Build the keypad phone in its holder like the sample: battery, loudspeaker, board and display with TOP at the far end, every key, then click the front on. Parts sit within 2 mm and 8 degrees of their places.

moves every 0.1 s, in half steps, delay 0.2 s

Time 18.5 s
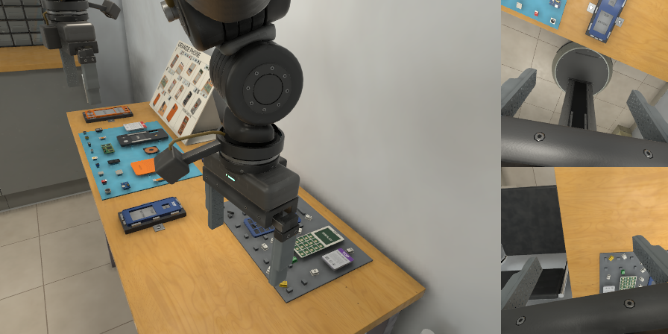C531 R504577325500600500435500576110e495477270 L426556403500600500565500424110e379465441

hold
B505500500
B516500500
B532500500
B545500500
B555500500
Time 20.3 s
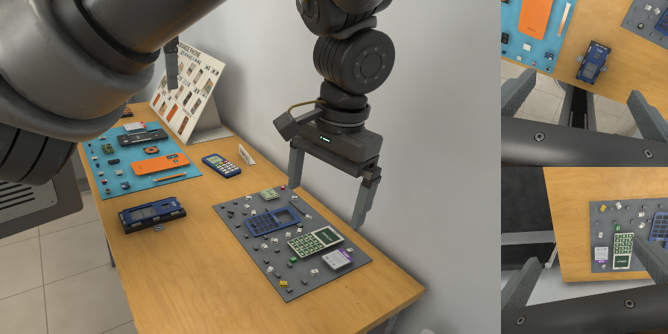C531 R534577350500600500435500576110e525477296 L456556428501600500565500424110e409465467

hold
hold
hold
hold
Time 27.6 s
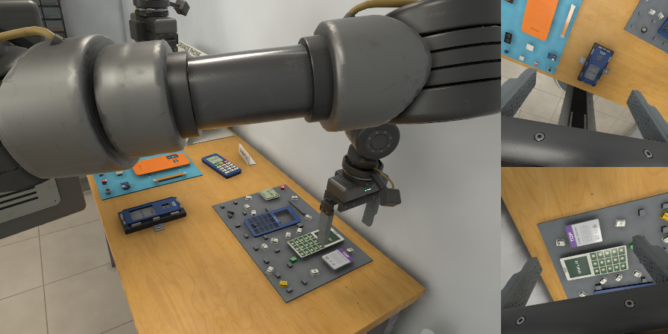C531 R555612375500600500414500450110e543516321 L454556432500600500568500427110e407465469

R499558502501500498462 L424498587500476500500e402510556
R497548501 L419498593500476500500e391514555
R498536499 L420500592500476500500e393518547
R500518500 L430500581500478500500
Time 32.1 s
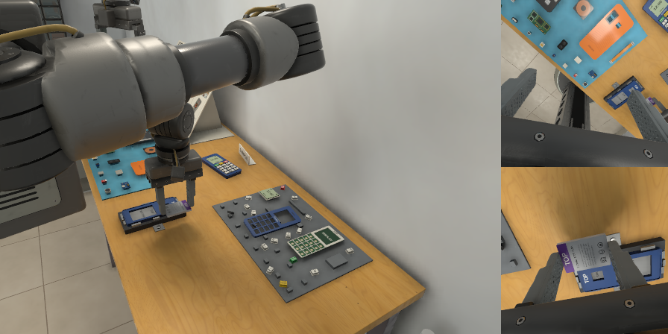C531 R463620401500600500414500450055e515525384 L425556466500600500589500455110e368473490

R446528513
R471524508
hold
R500502500
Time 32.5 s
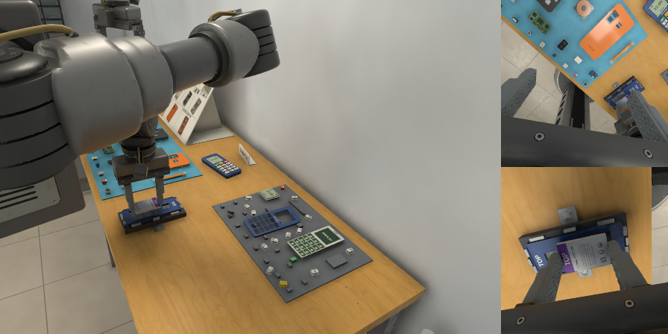C531 R446624405500600500414500450055e501530396 L424556466500600500589500455110e368473490

hold
hold
R498506499502498505500
R494512499504498509500
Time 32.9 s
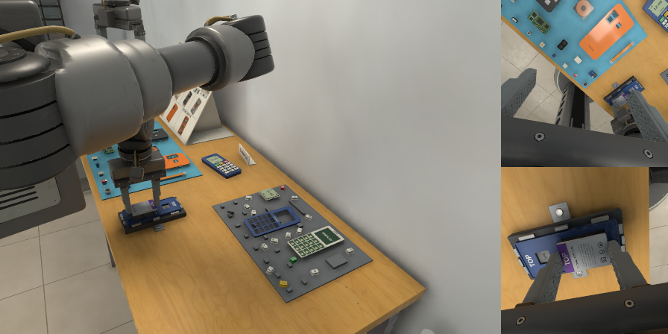C531 R445625406500600501414500450055e500531397 L424556466500600500589500455110e368473490

R496512498504498509500
R498508499
R500506500
R497506501
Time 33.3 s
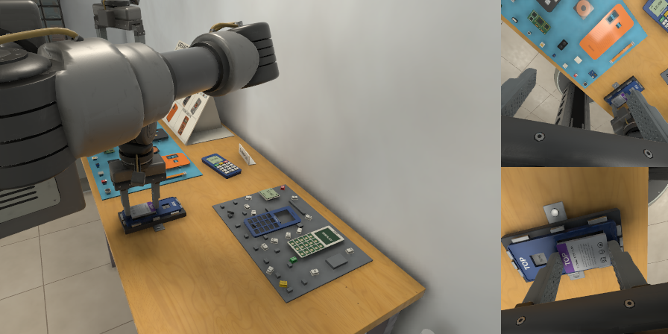C531 R444627406495600503414497449055e503534395 L424556466500600500589500455110e368473490

hold
hold
R504500497
R505500498
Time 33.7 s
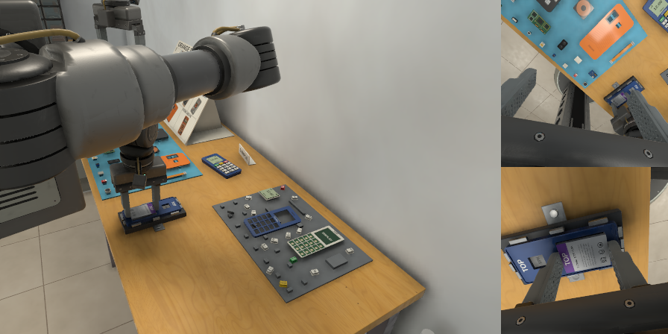C531 R444628406495600503414497448055e503535395 L424556466500600500589500455110e368473490

R505500498499500497500
R500502500498500495500
R500504500497500492500
R500504500497500492500
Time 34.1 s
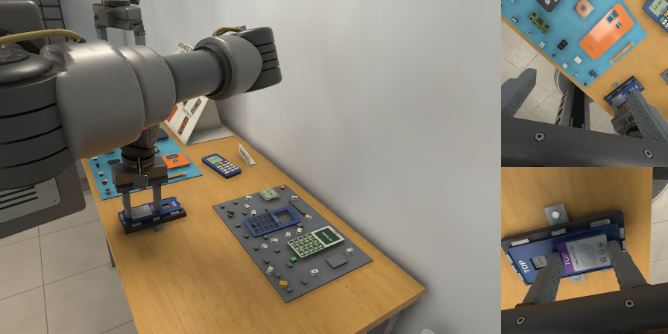C531 R445628406495600503414497448055e503535394 L424556466500600500589500455110e368473490

hold
R498500499498500499510
R498502499499500502505
hold
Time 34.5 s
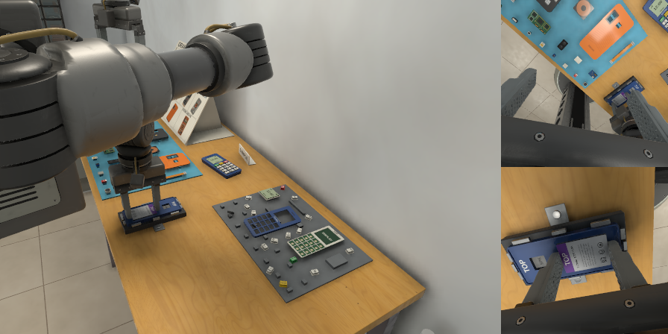C531 R445628406500600501414501448055e499534397 L424556466500600500589500455110e368473490

R501500498500500500500 L500500500
hold
R500500500
hold
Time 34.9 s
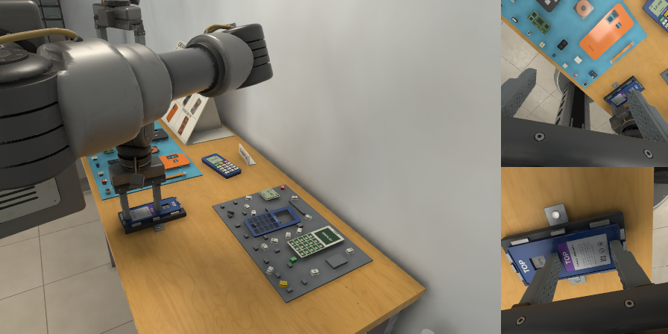C531 R445629406500600501414500448060e499534397 L424556466500600500589500455110e368473490

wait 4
R500486500
R503474499500502500492
R517464502493510501500
R535466502485520503500
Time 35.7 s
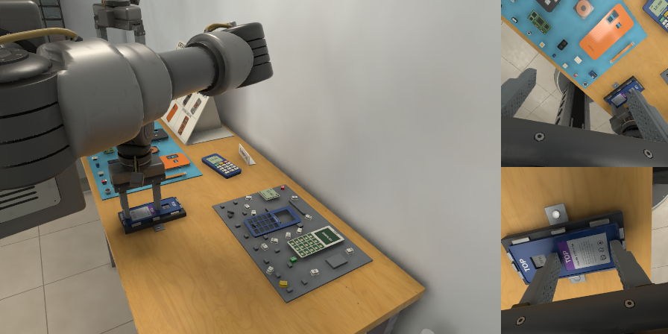C531 R445627406499600501414500448060e499534397 L424556466500600500589500455110e368473490

R560474506475534505492
R581484508468544506500e551478461
R605490511464548504492e540462464
R622492515462548501500e530466472
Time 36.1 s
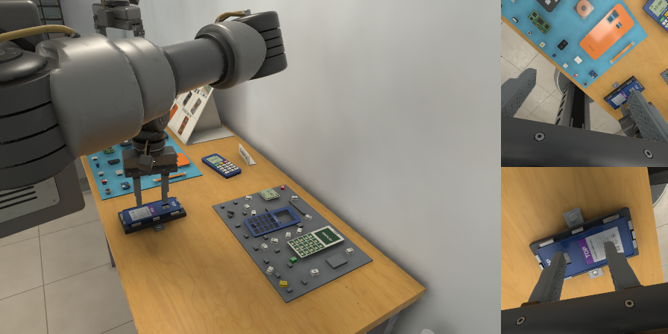C531 R453621406496599489407493464047e505529393 L424556466500600500589500455110e368473490

R630496519462548496492e516482486
R628502518460548495500e493492505
R616508514460546491494e465504529
R596514510461542489500e443530545
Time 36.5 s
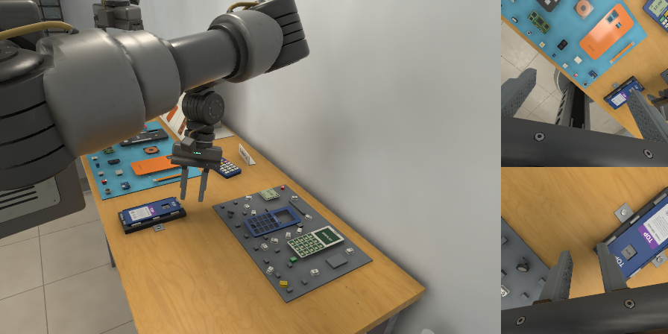C531 R477620409488593466401488500031e512523387 L424556466500600500589500455110e368473490

R571524507465534489500e432548555
R549534505473526491500e425550550
R527524505486512493500
hold
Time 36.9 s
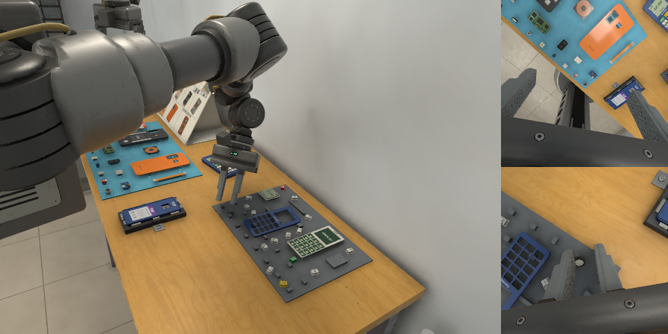C531 R495623411481583448404497529025e503528395 L424556466500600500589500455110e368473490

R501502498
hold
R499502497500500500500
R498506499
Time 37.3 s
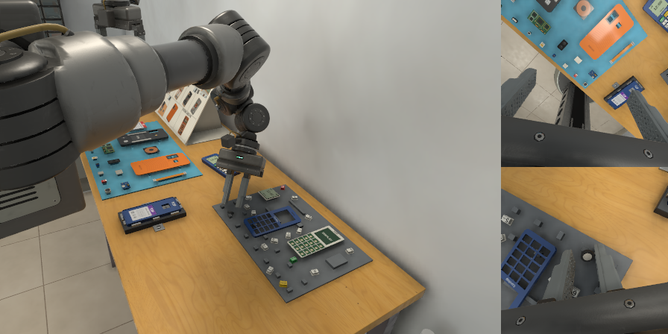C531 R497626412482581445405500532025e496532399 L424556466500600500589500455110e368473490

R497516501
R498522499500498500500
R498522499
R500516500
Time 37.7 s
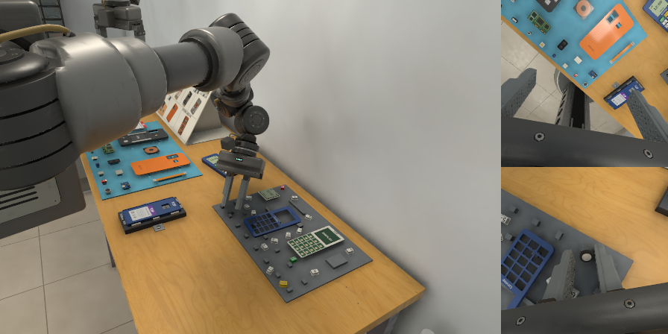C531 R497628412481581445405500532025e496533399 L424556466500600500589500455110e368473490

R500512500
hold
R500502500
R500500500501500498497
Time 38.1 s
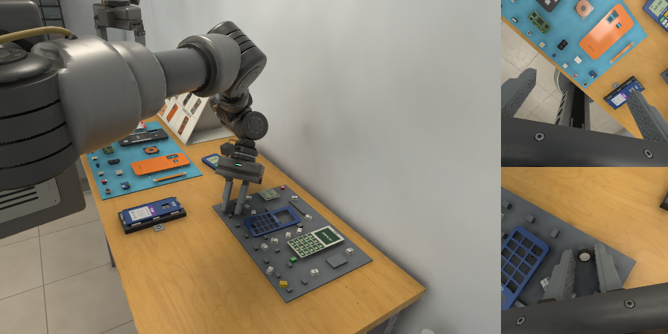C531 R497631412482581445405500531025e495536399 L424556466500600500589500455110e368473490

hold
R500500500500500500500
hold
R500500500500500500497
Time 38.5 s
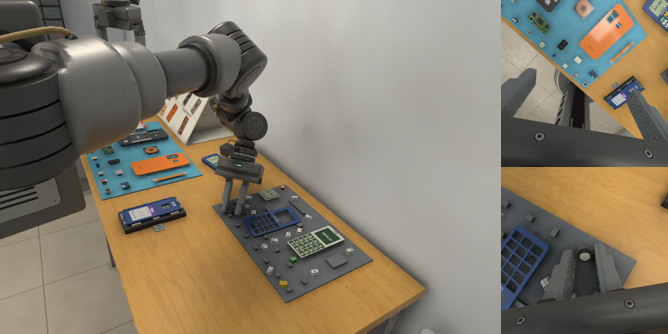C531 R497631412483582445405501531021e495536399 L424556466500600500589500455110e368473490

hold
R500500500500500500497
hold
R500500500500500500497
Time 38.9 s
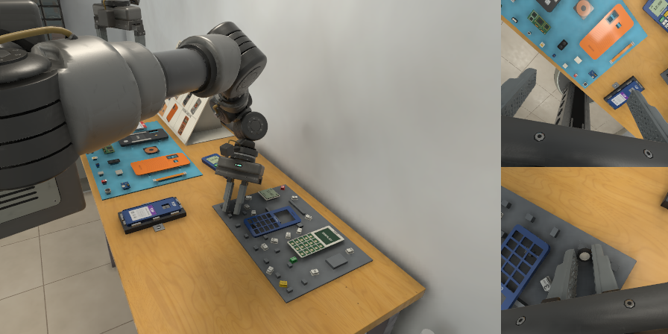C531 R497631412482582445405501531017e495536399 L424556466500600500589500455110e368473490

hold
R501490498
R501476498
R494462499503494504500
R483456498507482508500
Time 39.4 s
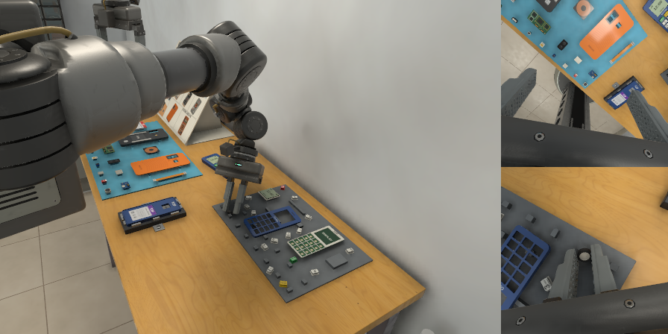C531 R497630412482582445405501531017e495536399 L424556466500600500589500455110e368473490

R471456499513468514500
R461464498520454519500
R447476498523444521500
R433486500528442521500
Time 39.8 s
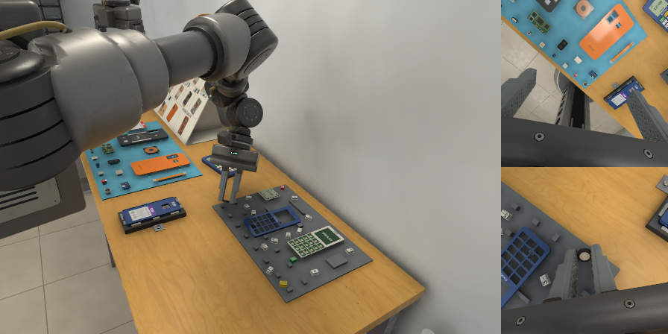C531 R493622412485584448402493516017e499527397 L424556466500600500589500455110e368473490

R422494499530440520500e523478480
R421498500534442517500e523482480
R420504502537444515500
R420506502540446514500
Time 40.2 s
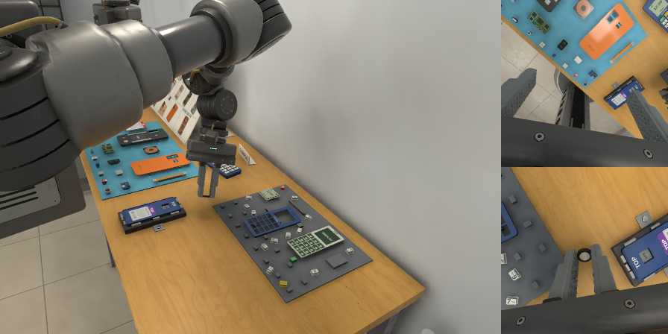C531 R482619411492590458404482479017e504518393 L424556466500600500589500455110e368473490

R425508502543446513500
R436510503545448509500
R448516505541456507500
R460526504536466505500
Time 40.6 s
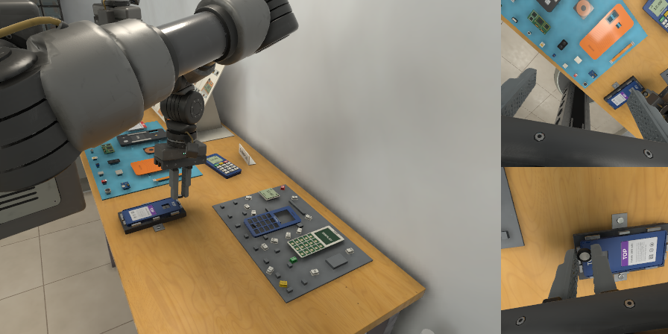C531 R464621412495599485425486436017e506516391 L424556466500600500589500455110e367473490

R476530503523480503500
R490528502511490501500
R499520502e498512504
hold
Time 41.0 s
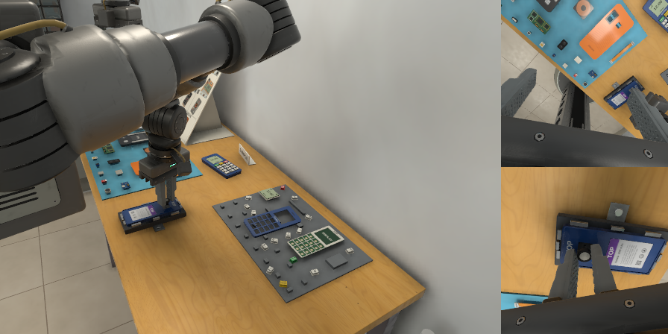C531 R457626413494600505440500420017e508520390 L424556466500600500589500455110e367473490

R500502500
hold
hold
R500500500499480497500
R500502500498460495500
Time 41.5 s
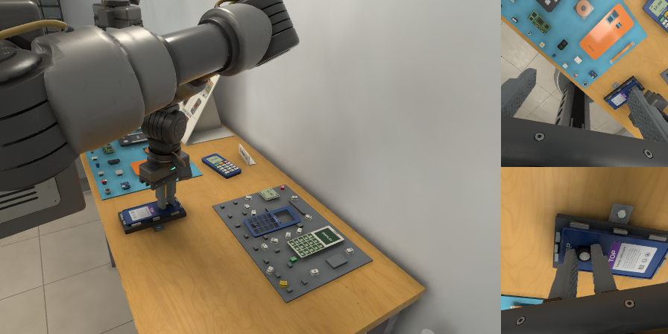C531 R457627413494600505441500419017e507521391 L424556466500600500589500455110e368473490

R500502500497448492500
R501502498496450491500e491508509
R501502498496466494500
R501504498
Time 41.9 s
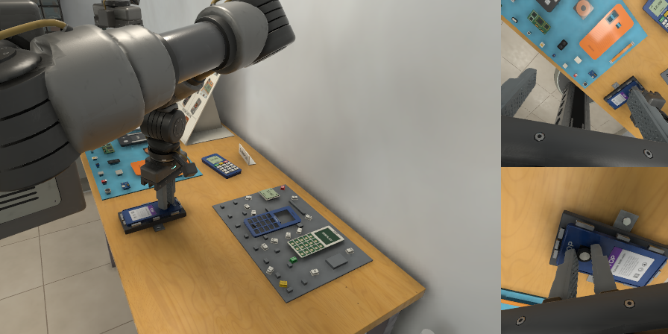C531 R457628413496600503459501409017e505521392 L424556466500600500589500455110e368473490

R500502500500498500500
hold
R497500501
R497500501
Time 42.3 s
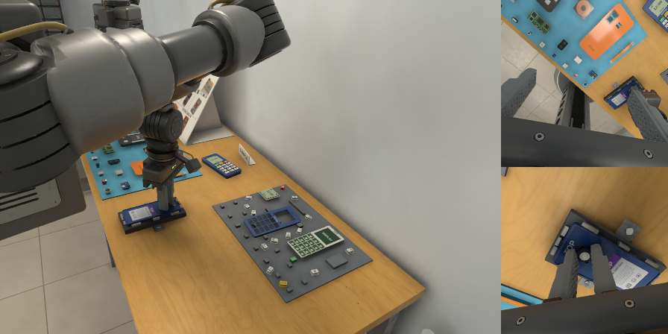C531 R457628413498600501474500404017e504523393 L424556466500600500589500455110e367473489

R497502501
hold
hold
R500500500500500500505
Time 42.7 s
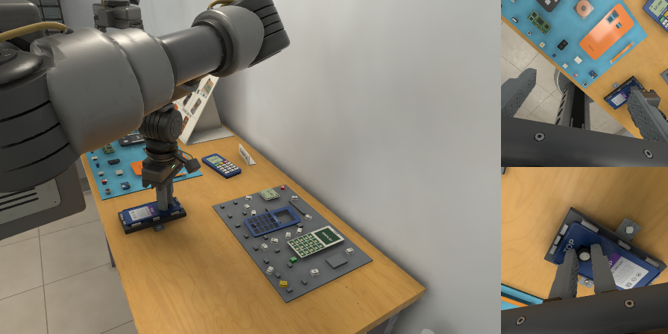C531 R457628413498600501473500404017e504523393 L424556466500600500589500455110e367473489

hold
hold
R501500498
hold
hold
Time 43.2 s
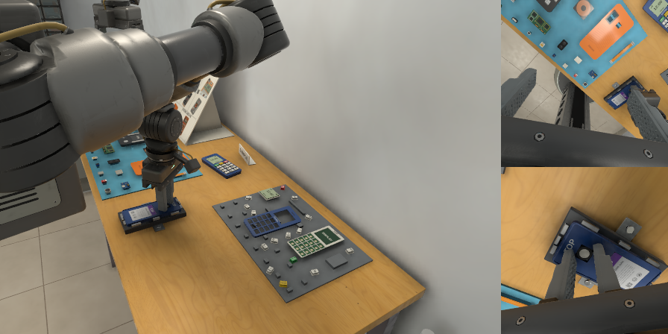C531 R457629413498600501473500404022e504523393 L424556466500600500589500455110e367473489

hold
R500486500
R503472499500498500540
R515464497500494500500
R535468489500488500500
R558478482500482500500
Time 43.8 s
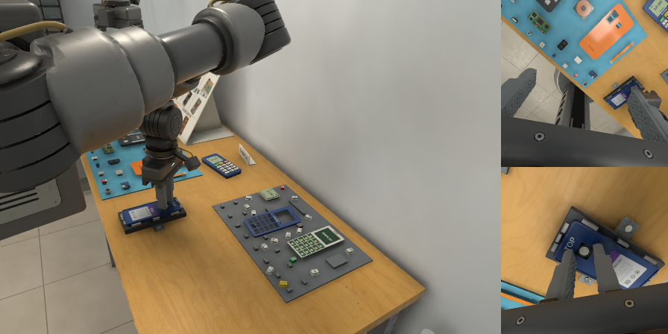C531 R457626413498600501474500403022e504521393 L424556466500600500589500455110e367473489

R578488479500476500500
R601494473500472500500
R619494469500470500500e575480419
R627492466500472500500e572478411
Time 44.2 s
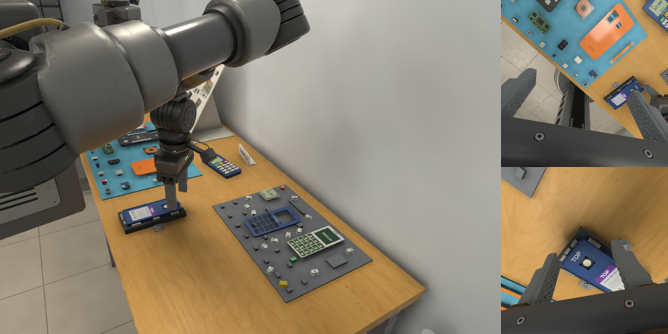C531 R467621410498600501485500401062e512516386 L424556466500600500589500455110e367473489

R630492465501472498500e564478409
R628496464501470498500
R627498466501470498500e557506406
R628502464501470498500e552516407
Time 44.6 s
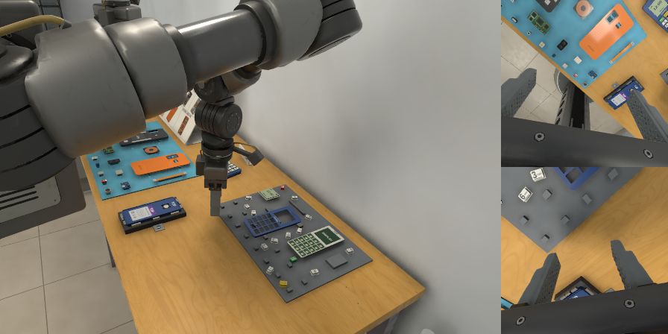C531 R492620404498600501505501400062e526512369 L424556466500600500589500455110e368473490

R630506465500472500500e546526409
R630508465500472500500e535524422
R625508467501470498500e530530428
R610510469499470497500e521524446
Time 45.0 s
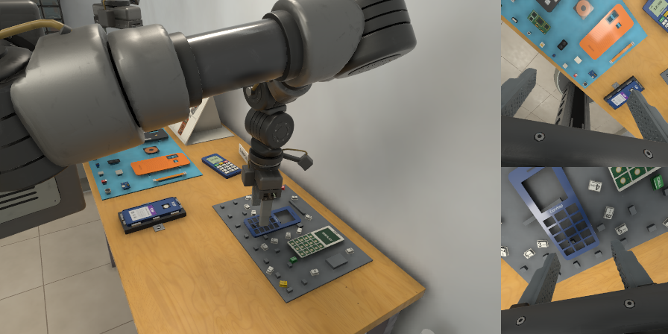C531 R517620397498600501525501403062e537514350 L424556466500600500589500455110e367473490

R592518473499472497500
R570526482501476498500e508526479
R551534488501482498500e508534484
R529526492e505530491
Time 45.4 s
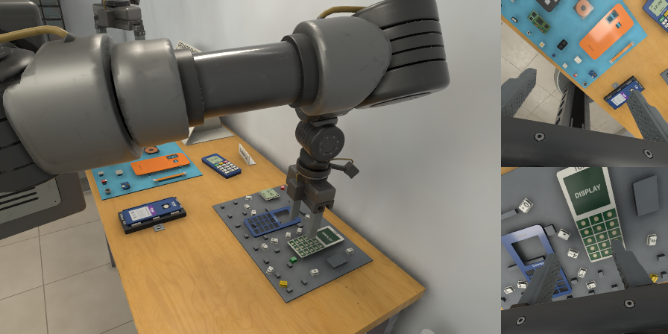C531 R539623391498600500543501410062e541519339 L424556466500600500589500455110e367473490

hold
hold
hold
hold
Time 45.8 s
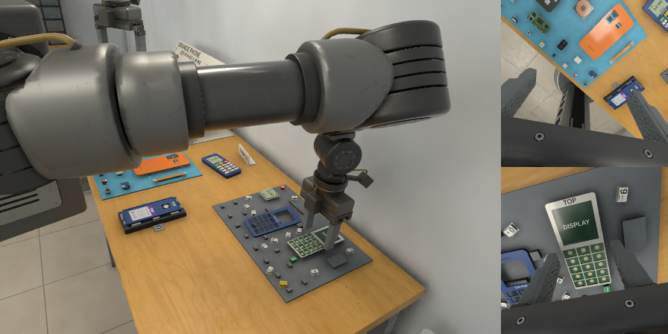C531 R546627389499600500550501413062e542524337 L425556466500600500589500455110e367474489

R500502500500498500500
R500504500
R499512502
R499518502
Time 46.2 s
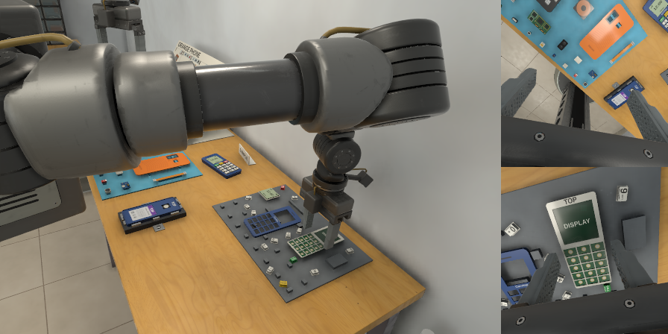C531 R546627389499600500550501414062e542524337 L424556466500600500589500455110e367473489

R499518502
R499512502
hold
R498502499500500500494
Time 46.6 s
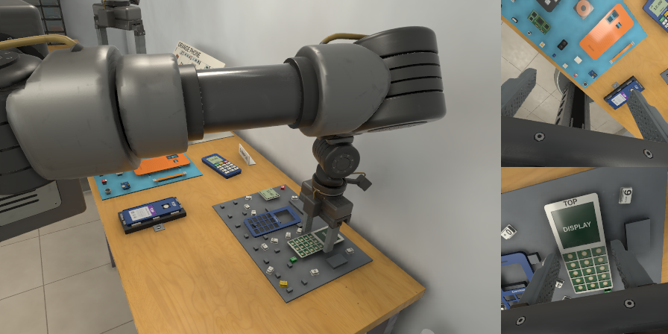C531 R546630389499600500551501414062e542526338 L424556466500600500589500455110e367473489

hold
hold
R500498500500500500494
hold
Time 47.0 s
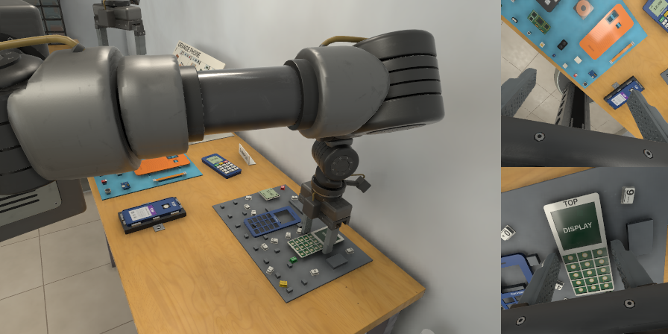C531 R546631389499600500551501414057e542527338 L424556466500600500589500455110e367473489

R500500500500500500494
R500500500
hold
R500496500
R500484500
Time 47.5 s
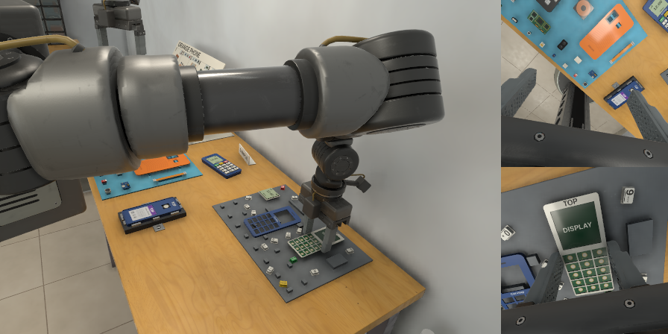C531 R546631389499600500551501414054e542527338 L424556466500600500589500455110e367473489

R497468501
R482454504
R462448508
R436462512
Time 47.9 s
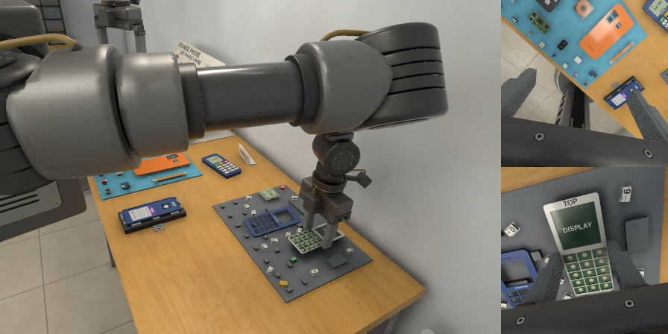C531 R546627389499600500551501414054e542525338 L425556466500600500589500455110e367473489

R416480516
R390492523
R372492527e485496555
R363492527e478496570
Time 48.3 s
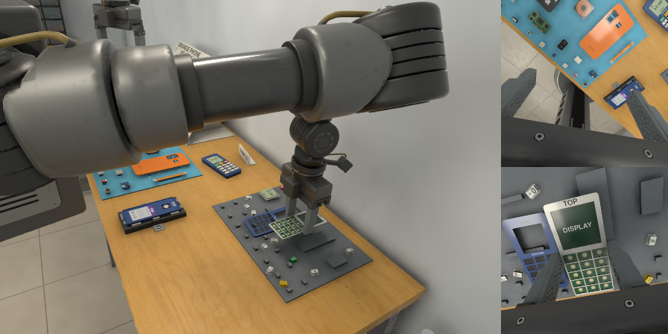C531 R532620392499600500551501414054e541520339 L424556466500600500589500455110e367473489

R359492527e470496581
R359498525e461502590
R359498530
R360502528
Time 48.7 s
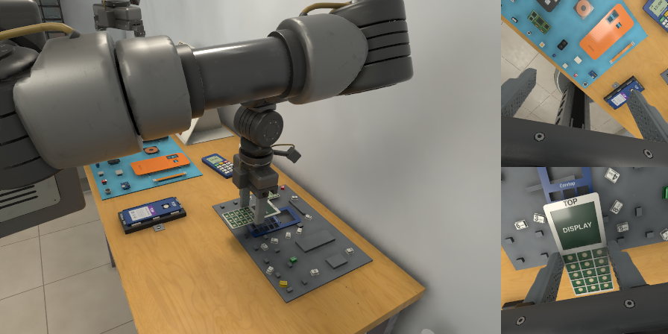C531 R505619397500600500551500414054e537520351 L424557466500600500589500455110e368473490

R362504529
R360508528
R363508527
R378506523500498500500e409510591
